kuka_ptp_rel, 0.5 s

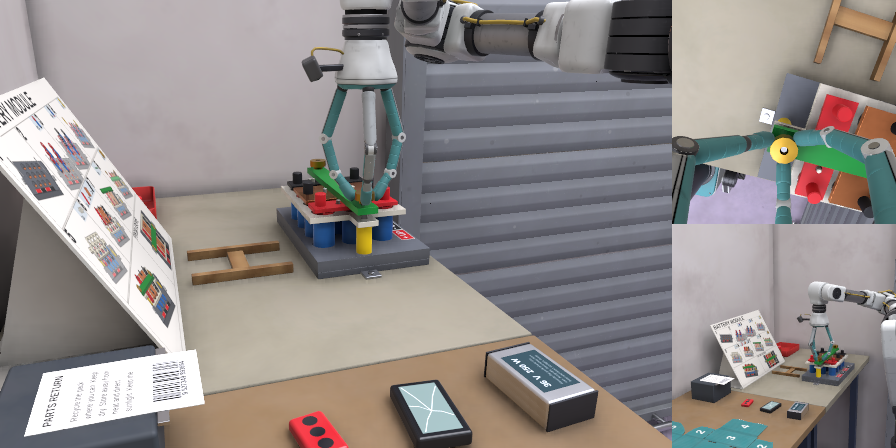R joints 98 77 -73 139 103 -102 168, 421 -314 112, 0 0 -100, -27 -96 0, 23, tips 0 -18 198, 15 9 199, -17 9 200. Torso joints 250. Base. Camera 709 389 320, -31 -90 -31, -94 33 -1

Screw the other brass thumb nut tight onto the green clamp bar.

PTP_REL {A1 -2.18, A2 0.09, A3 2.35, A4 0.08, A5 -0.06, A6 -0.44, A7 -41.77}
GRIP(31.3)
SET_thumb({thumb_x 0.0, thumb_y -3.3, thumb_z 0.2})
SET_index({index_x 4.9, index_y 3.5, index_z 0.6})
SET_middle({middle_x -4.5, middle_y 2.4, middle_z 0.0})
